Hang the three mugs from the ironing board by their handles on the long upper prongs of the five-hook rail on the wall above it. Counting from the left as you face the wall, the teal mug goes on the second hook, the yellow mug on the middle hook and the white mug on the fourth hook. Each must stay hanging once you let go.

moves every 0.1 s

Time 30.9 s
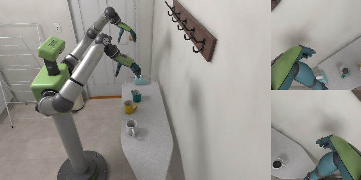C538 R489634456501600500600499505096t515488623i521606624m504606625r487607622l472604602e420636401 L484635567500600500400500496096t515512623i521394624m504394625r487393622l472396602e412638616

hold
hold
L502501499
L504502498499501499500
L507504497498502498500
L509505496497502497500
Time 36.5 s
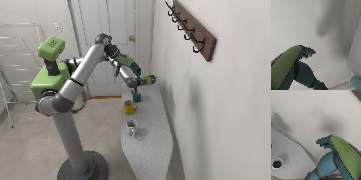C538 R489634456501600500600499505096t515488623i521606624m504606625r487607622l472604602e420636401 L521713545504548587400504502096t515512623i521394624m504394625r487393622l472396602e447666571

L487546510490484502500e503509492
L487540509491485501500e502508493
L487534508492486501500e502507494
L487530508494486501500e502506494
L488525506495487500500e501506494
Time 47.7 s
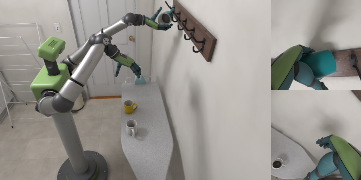C538 R489634456501600500600499505096t515488623i521606624m504606625r487607622l472604602e420636401 L547587542583457534446422532096t515511623i521392623m504394626r487394621l472396602e430631560

Li499500500
Li500500499m500501500
Li501501500
Li501501500
Li500501501
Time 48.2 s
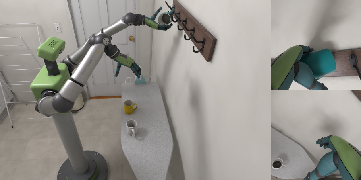C538 R489634456501600500600499505096t515488623i521606624m504606625r487607622l472604602e420636401 L547587543583457534446422532096t515511623i521393623m504395626r487394621l472395602e430631560

hold
Li500502501
Li500504501l500501501
hold
Li500503501
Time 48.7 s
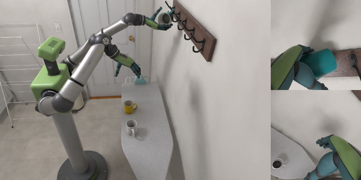C538 R489634456501600500600499505096t515488623i521606624m504606625r487607622l472604602e420636401 L547587543583457534446422532096t515512623i521394624m504395626r487394621l472397603e430631560

Li500502501
hold
Li499503501
hold
hold
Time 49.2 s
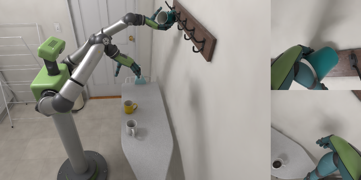C538 R489634456501600500600499505096t515488623i521606624m504606625r487607622l472604602e420636401 L547587543583457534446422532096t515512623i521395624m504395626r487394621l472397603e430631560

Li500503500
Li500504501
Li500505501
Li500506502
Li500507502
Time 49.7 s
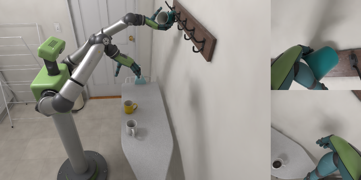C538 R489634456501600500600499505096t515488623i521606624m504606625r487607622l472604602e420636401 L547587542583457534446422532096t515512623i521396624m504395626r487394621l472397603e430631560

Li500508502
Li500508502
Li499509502
Li499509502
Li499509502
